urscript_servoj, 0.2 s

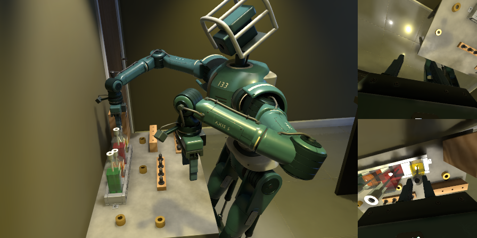R joints 102 47 -111 87 99 -78 48, 518 -275 187, 0 0 -100, -17 -99 0, 26. L joints 111 80 -88 122 105 -107 45, 337 344 327, 0 0 -100, 0 -100 0, 68. Torso joints 439. Base. Camera 516 990 821, -21 -87 -45, -97 25 -3
servoj([1.7734, 0.8127, -1.9347, 1.5191, 1.7213, -1.3605, 0.8379]) # right
rq_move(195) # right
servoj([1.9433, 1.3922, -1.5423, 2.1300, 1.8409, -1.8637, 0.7799]) # left
rq_move(98) # left
set_torso([0.439])
set_base([0.000, 0.000, 0.0000])

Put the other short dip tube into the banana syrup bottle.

servoj([1.7635, 0.8124, -1.9363, 1.5185, 1.7150, -1.3504, 0.8388]) # right
rq_move(203) # right
set_base([0.000, 0.000, -0.0001])
